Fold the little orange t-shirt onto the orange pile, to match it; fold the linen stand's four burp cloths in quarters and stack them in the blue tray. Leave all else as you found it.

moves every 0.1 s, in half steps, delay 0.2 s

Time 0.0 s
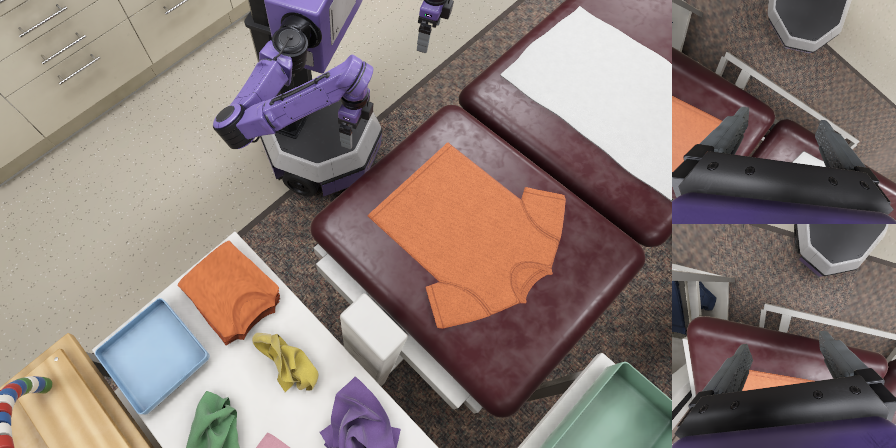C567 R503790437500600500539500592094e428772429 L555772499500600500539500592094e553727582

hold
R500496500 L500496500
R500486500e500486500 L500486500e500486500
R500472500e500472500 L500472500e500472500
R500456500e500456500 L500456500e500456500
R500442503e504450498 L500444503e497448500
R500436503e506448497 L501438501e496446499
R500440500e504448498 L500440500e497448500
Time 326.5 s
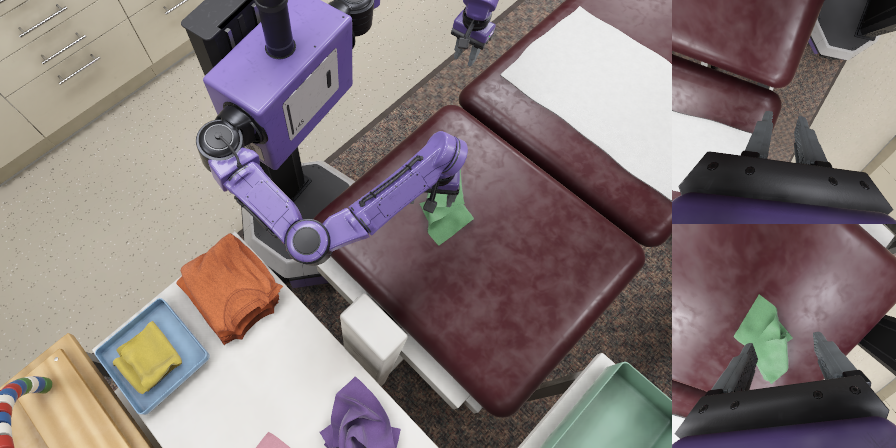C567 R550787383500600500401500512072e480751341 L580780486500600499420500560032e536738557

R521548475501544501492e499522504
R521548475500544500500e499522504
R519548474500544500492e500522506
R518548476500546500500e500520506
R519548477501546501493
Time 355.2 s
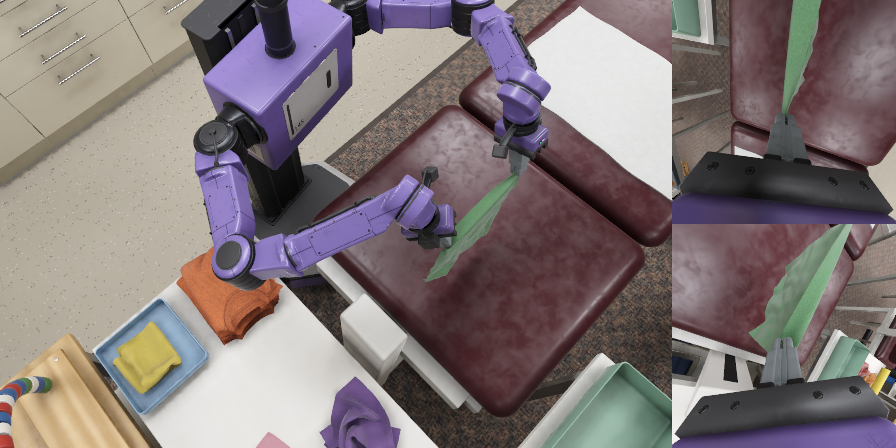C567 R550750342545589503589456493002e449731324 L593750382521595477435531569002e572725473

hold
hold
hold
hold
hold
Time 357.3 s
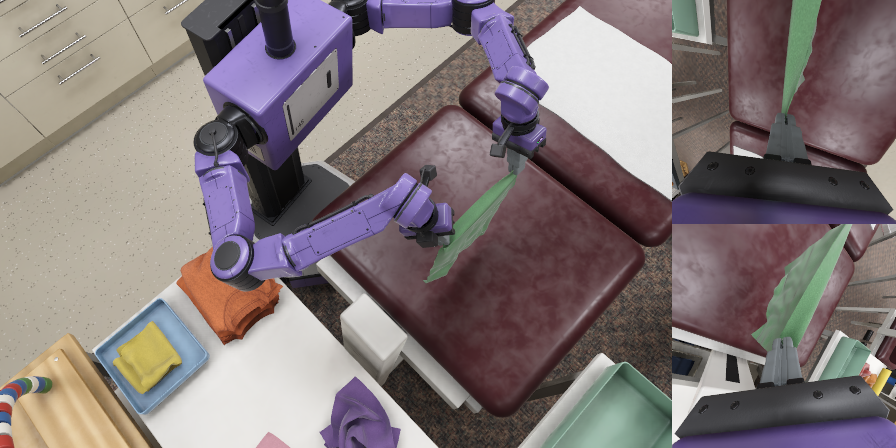C567 R547750344544590504590456493002e447731323 L590750384520596479435529570002e573725475

R435500568509500511500e473490496 L436498569509500508500
R432500571509500511500e470488496 L432500571510500510500
R429500571509500511500e470490496 L429500574510500510500
R427500574510500510500e472490498 L428498575513500510500
R427500574512500511500e469486498 L427498577513500510500
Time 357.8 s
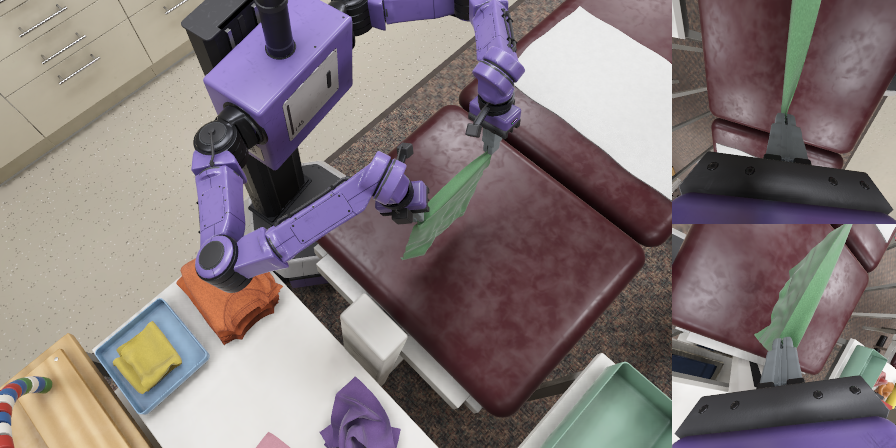C567 R534750359539592509592462491002e441729322 L577750399514598484433522571002e574725486

R427502574512500511500e466476501 L428500575512500511500
R427502574510500513500e468464505 L428500575512498511500
R429500574509500511500e465456508 L432500574510498510500
R441502562509500511500e469458509 L442500564511500508500
R452502551509500508500e472464509 L453502552509500508500
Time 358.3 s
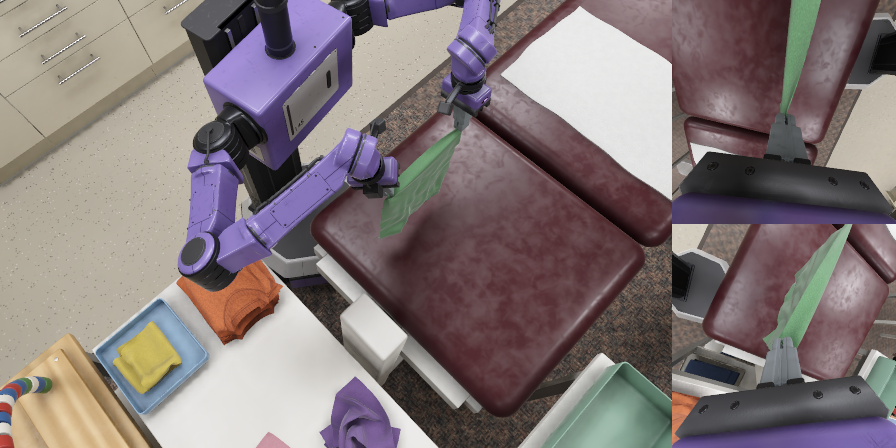C567 R519750375532593516594469488002e433724323 L562750415508599491432511572002e575725496

R460504539509502508500e478470509 L461504540509500508500
R464504535509500508500e478472509 L465506536509500508500
R465506533509500508500e480476509 L465504536510500507500
R468506530507500507500e482476510 L470504532509500505500
R486510514506500506500 L486508514
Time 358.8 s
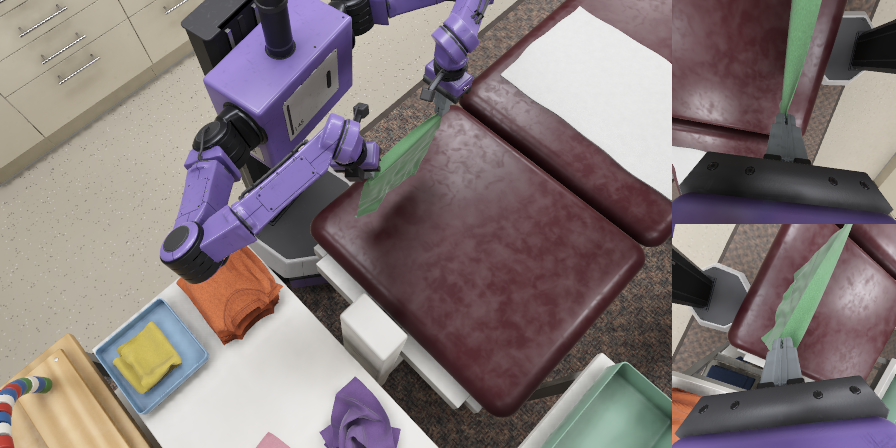C567 R510751384527594521596475487002e428717325 L553751424502600497432503573002e574726501

R505514491 L507514493503500503500
R522518474 L524518475
R530520465 L532520467
R535526464497502500500 L535526464499500499500e505516477
R536534462496502499500 L536532462497500497500
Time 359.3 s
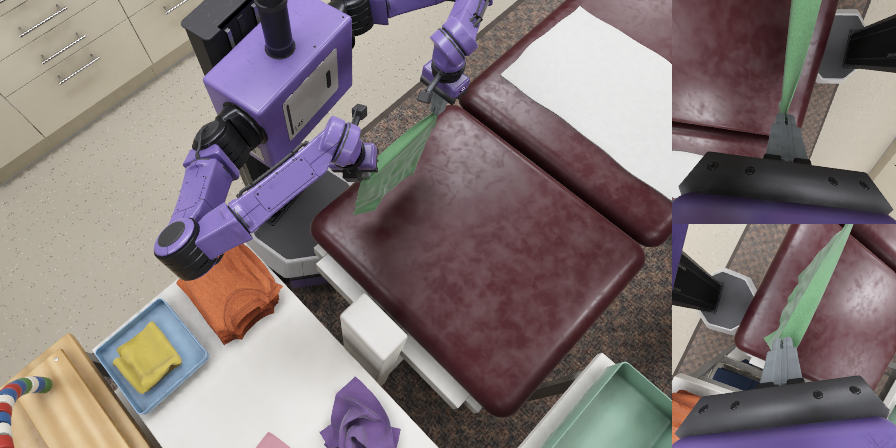C567 R511753383525594524597478486002e428717325 L554754423500600500431500573002e575726500

R539538460494500497500 L540538461496500496500
R540542455496500496500 L543540458496500496500
R541542454496500496500e517524494 L541542457496500496500
R540544455494502494500e517526494 L541544457497500494500
R541550454494500494500 L543548455494500494500
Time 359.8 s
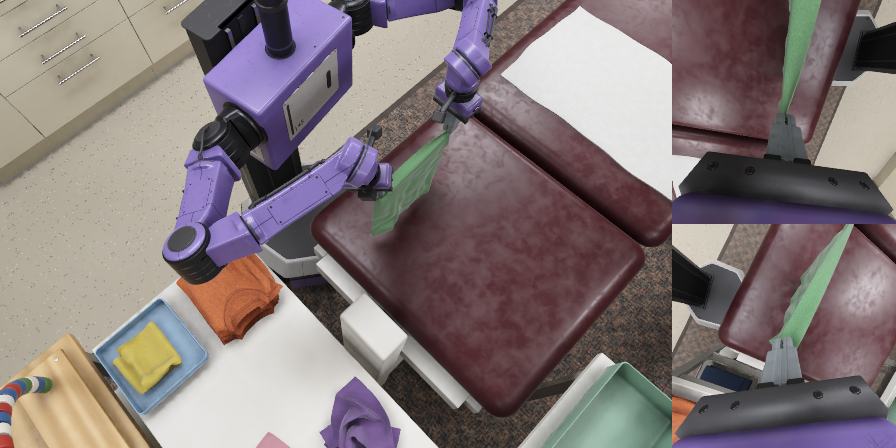C567 R519761374527594522596476487002e430720324 L562761415502600498431503573002e576731495

R544558454494500494500 L544556454494500494500
R546564452494500494500 L547562454493500493500
R546566452494502494500 L547566454
R544566451494502494500e521534495 L547566454493500493500
R544566451494502494500 L546566452493500493500
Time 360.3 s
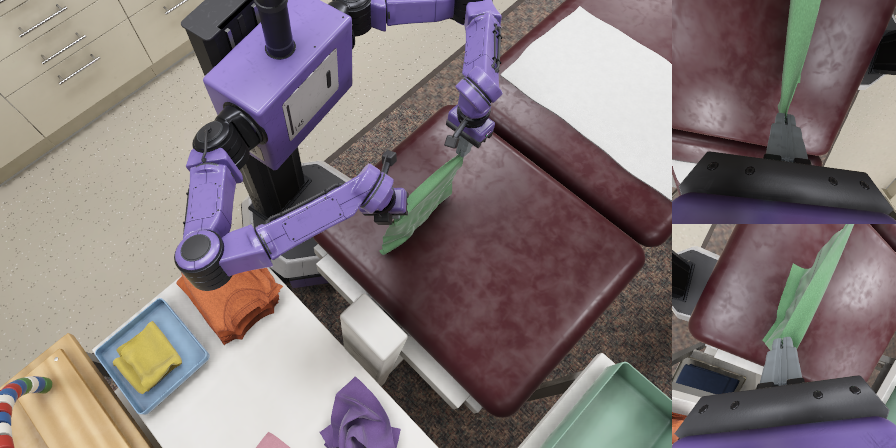C567 R528773365530594518595472488002e434725322 L571773405505600494432508573002e576736490

R544566451494500494500 L546566452493500493500
R546566449493500493500 L547566451494500494500e496538466
R550558445493500493500 L551558447493500493500e495536462
R554550441491500492500 L558548442493500490500e492534459
R558542436490502493500 L561542439491500489500e491528455
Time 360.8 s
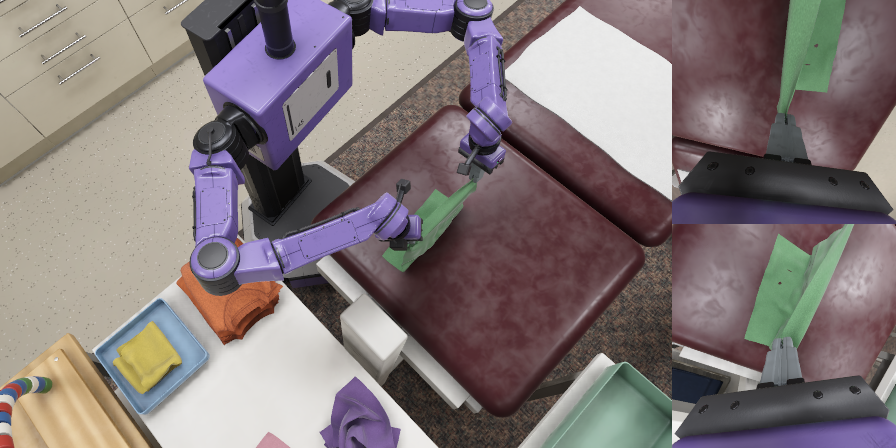C567 R538787354534593515594468489002e439732322 L581787394509599490432513572002e576744483

R559540435489502492500 L561540436490500490500e489524451
R559542435490502490500 L561540436490500490500
R557538438491500492500 L558536439490500490500
R540526455493500493500 L543526458
R521514475
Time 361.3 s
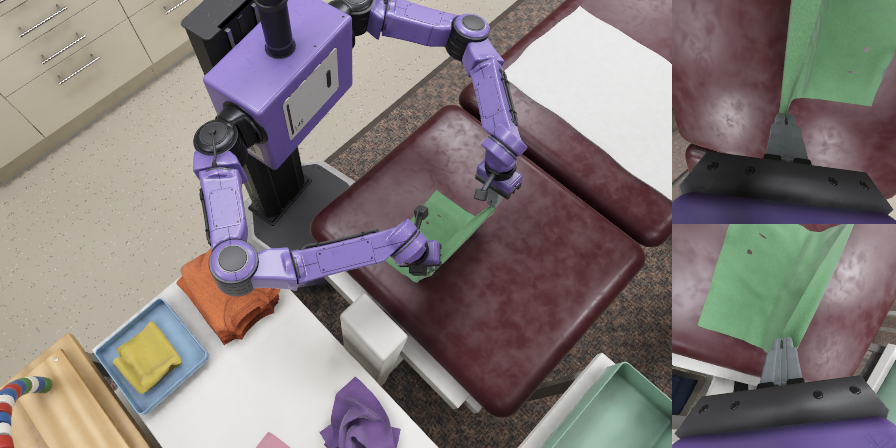C567 R551796341539592509592462491002e447736323 L593796381515598484433522571002e573749473

hold
hold
hold
L501500499
hold
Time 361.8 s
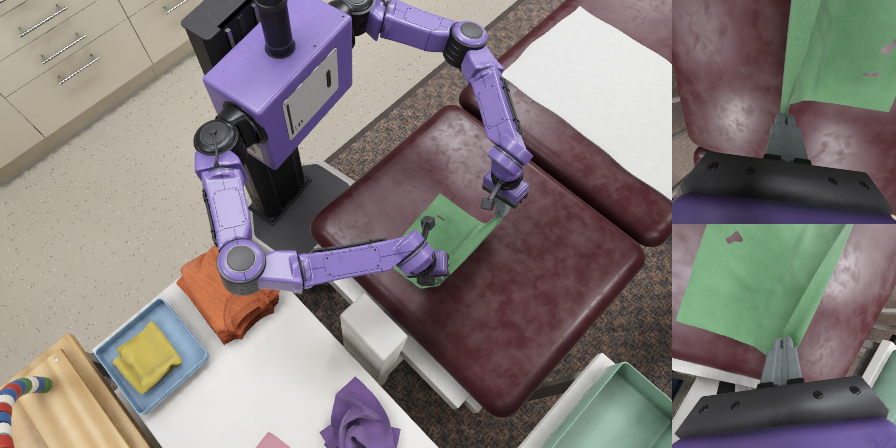C567 R553797338541591507591460492002e448737323 L596797378516597482434524571002e572749471

hold
L501498501
R499498499499498501500e500506500 L497496503499498499500
R493492496493488502500e496504499 L485486507497496497500
R487484493489478503500e496500499 L472476512496496496500
R483478492485470505500 L462468516494494494500
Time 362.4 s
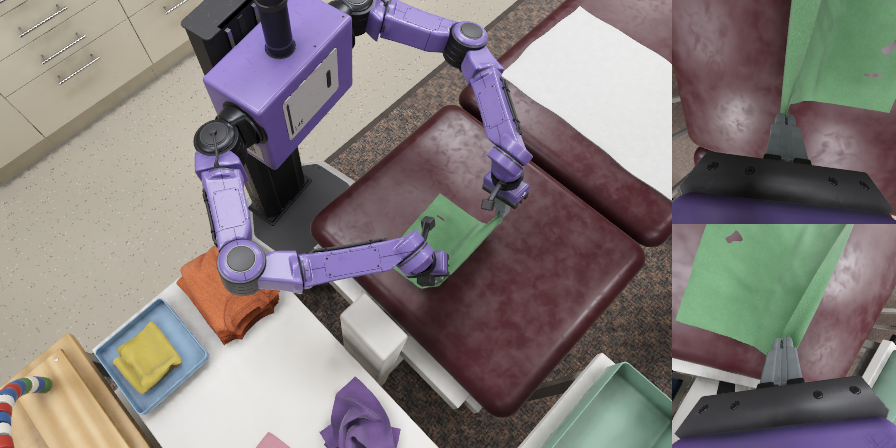C567 R553797338540591507591460492002e448738323 L596797378517597482433525570002e573750471

R477482495485468505500 L457474519494494494500
R472500506487466502500 L454494525493496493500
R464518518492468500500 L451516531491496492500
R458530526493468499500 L450532535491496492500
R455532529496468499500 L450536535490496490500
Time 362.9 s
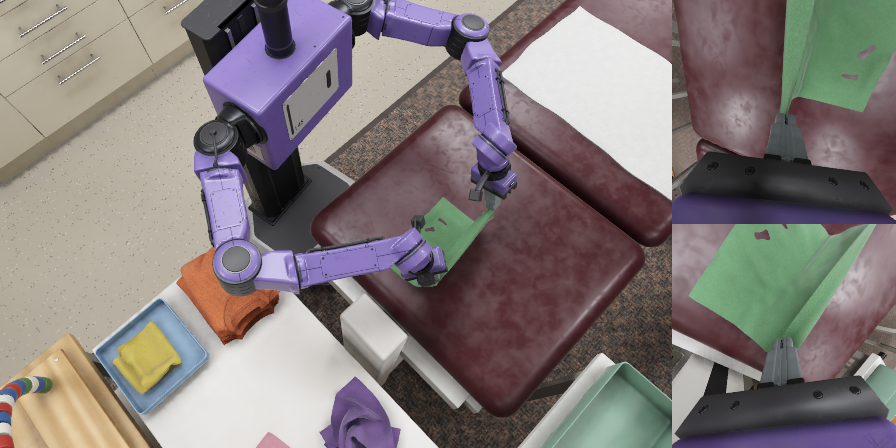C567 R549795338537593506591462517002e445737322 L588793382522595478432531567002e575750479

R454534531496468499500e467522494 L448536537491496492500
R455536532496468499500e470522494 L450538535493496490500
R457542533497466500500 L451546536493496490500
R457548533497466500500 L454554536493496490500
R457554533497466500500 L454558536493496490500e492534534
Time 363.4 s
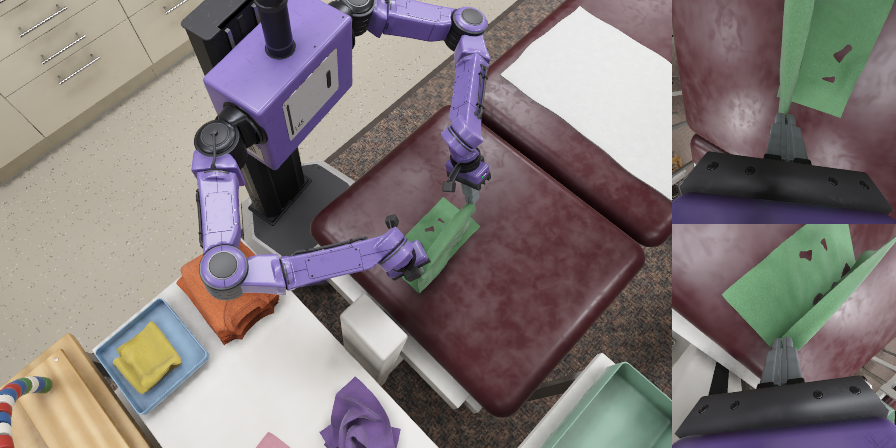C567 R540802344536593512584462539002e437741321 L577801390529592472433540562002e575755489

R458556535497466500500 L454560536493496490500e489536531
R457556533499466499500 L454560536493496490500
R462550531499468499500e480524500 L458554532494496492500
R475532520500478500500e486520500 L472536520
hold
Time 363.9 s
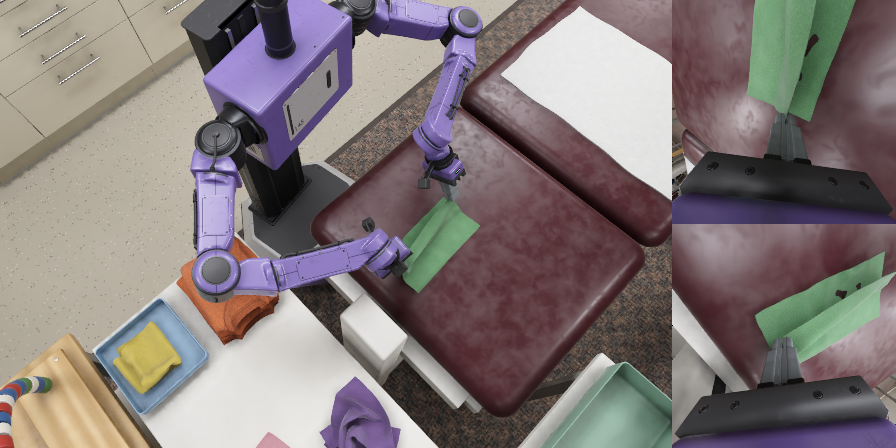C567 R531814351533593519571463560002e433745321 L567813398536588468434548558002e573762495

hold
hold
R500500500 L499500501
hold
R493500504499496499500
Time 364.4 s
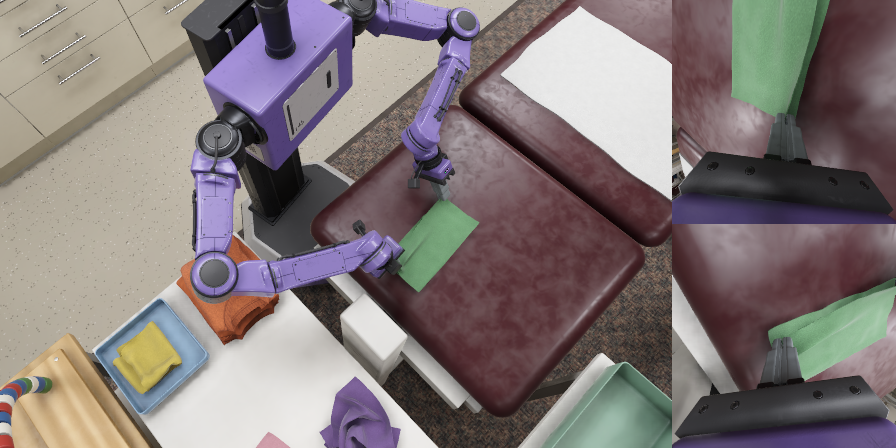C567 R528816353531593521567463565002e432747321 L565817400538587468434550557002e573763496

R486502512497492497516 L500500500500500500516
R483502512497490497500 L499498501
R485500505 L497498503
R486496495497496503500 L492496509
R486492489497498506500 L485494516501500501500
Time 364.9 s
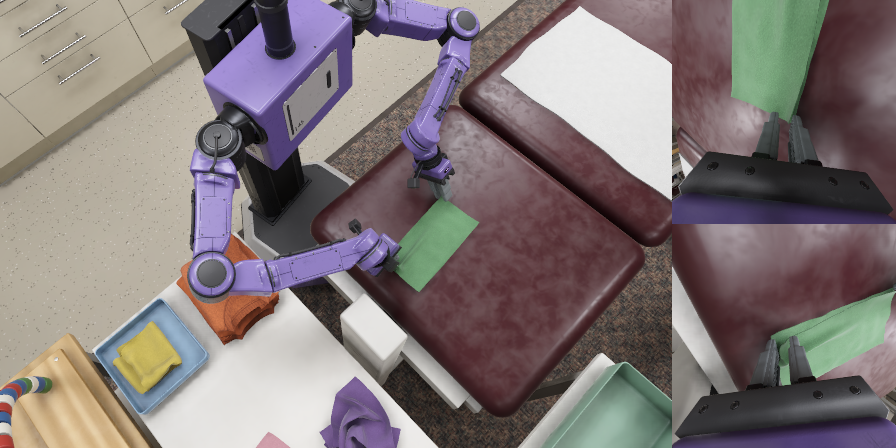C567 R526817355531593521563463568018e430747321 L564816400538587468434550557018e573763496

R486490486496496510500 L478492520502500504500
R484488485497496511506 L475490523503500506500
R493484485495496514500 L481482523506500508500
R507474484490498516506 L488468524510500513500
R519468485488496519500 L494456527515500517500
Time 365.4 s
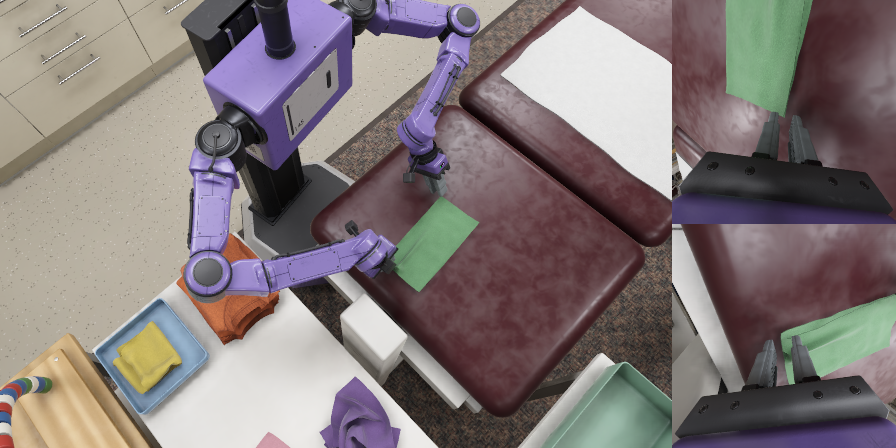C567 R523815352525595519564469570024e430745321 L560815404535588469433547558018e573762498

R525464485486498520500 L498450528516500518500
R518472490489498517500 L498460523512500514500
hold
R503494497 L499492504503500503500
hold
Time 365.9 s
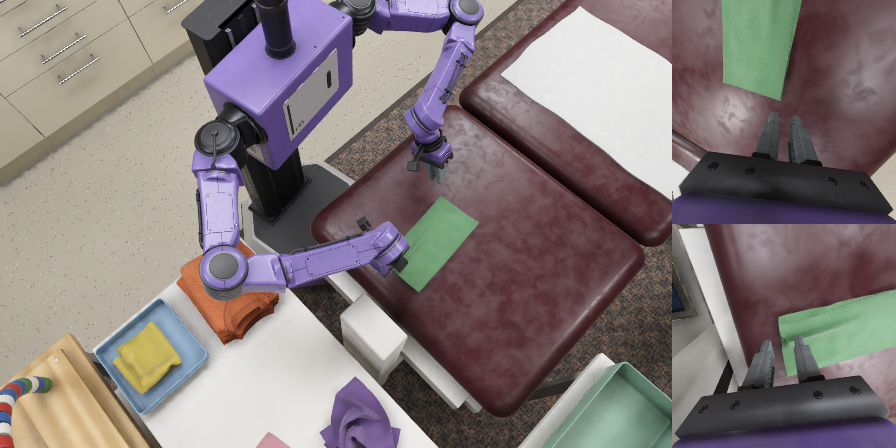C567 R527809349513598512566483573030e440740321 L560806409526594477429535561018e574756500

hold
hold
R504500498 L511488538504498504503e495498537
R507502498497498503503 L520474575507498507504e490484577
R510502498 L526464606509498511500
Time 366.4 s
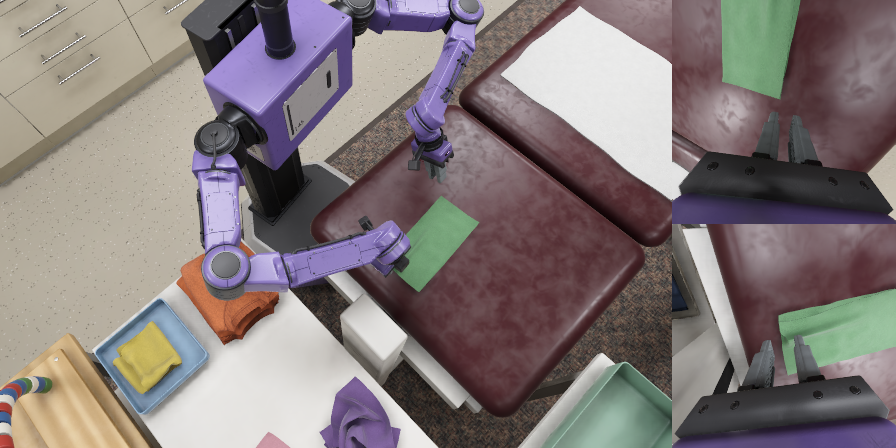C567 R527809349512599512566483573030e440740321 L560806410526594478429534561019e574756501

R510500501496498504504 L528462613509498511500
R511500500496500504500 L527462614509496511500
R510502498496500504500e517506502 L528462613510496513503
R510502496496500504500e520506502 L528462613510496513500
R510502498496500504500 L528462613510498513500
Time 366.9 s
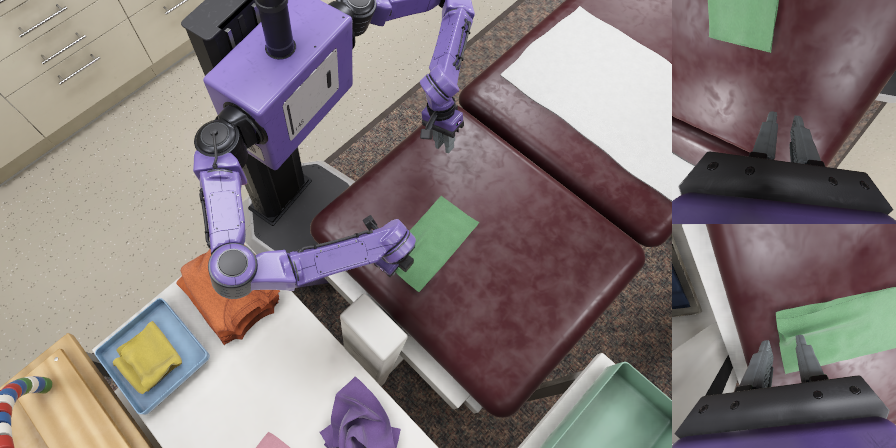C567 R529809348509599509565487574034e444739322 L566798433518597484425524562025e568748525

R510502498494500503500 L527462614510498513500
R510502498494498503504 L528462615510498513504
R510502498496498504500 L529460614510496513500
R510502498496500504500 L528462613510496513500
R510502498496500504500 L528460613512496511500
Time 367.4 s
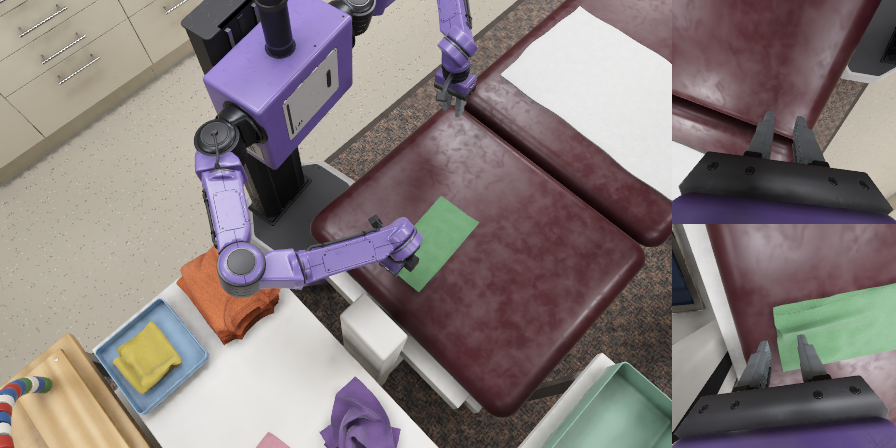C567 R531809348506600506565491575038e448740323 L572790457510599491422513562029e554740545

R510502498496500504500 L528462615512496511503
R510500498496500504500 L528460615510496513500
R510500498496500504503 L526464608509498511500
R507500498 L519474576506498508500
L509486539
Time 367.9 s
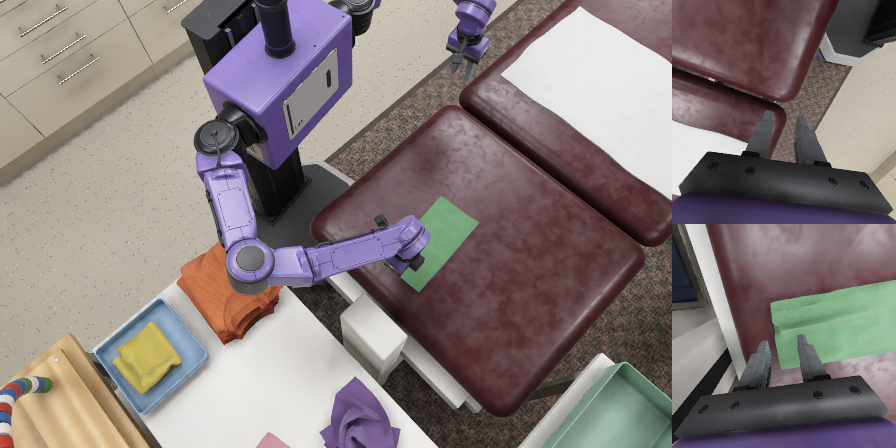C567 R533810348503600503566496575038e452739324 L578782481502600498420503560032e539736556

hold
L500498503503500500500
hold
hold
L500500500
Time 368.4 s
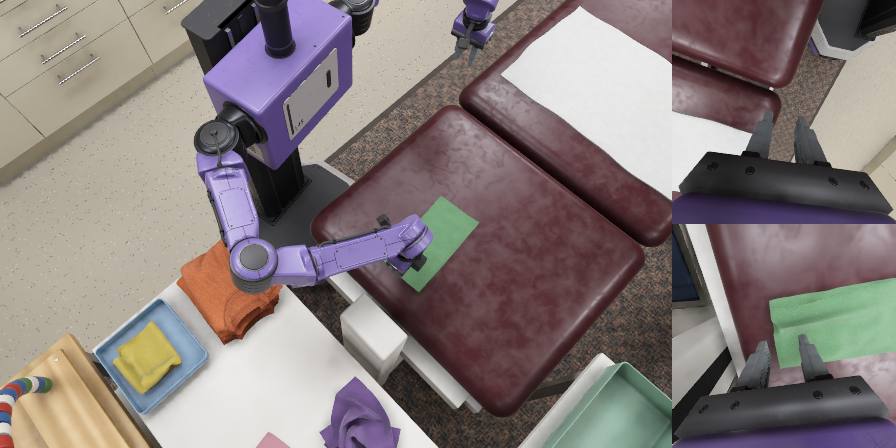C567 R534810347502600503566497575041e453739324 L579780486500600500420500560032e536735557

hold
hold
R500520497500502500497
R501538496500504500496
R500554494500508500500
R500554494500508500500
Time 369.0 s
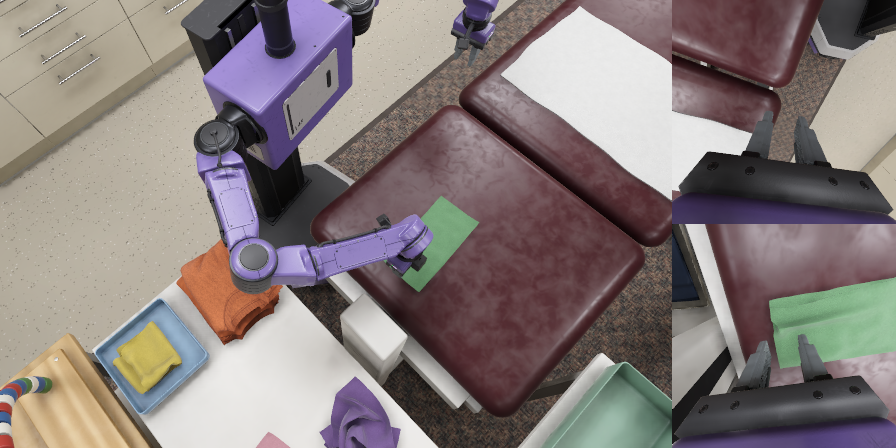C567 R534811347502600503566497575037e453740325 L579780486500600500420500560032e536735557

R503540497e501522501
R504520501500502500494 Le496490502
R504506504
R506500506499500499493
R506500506
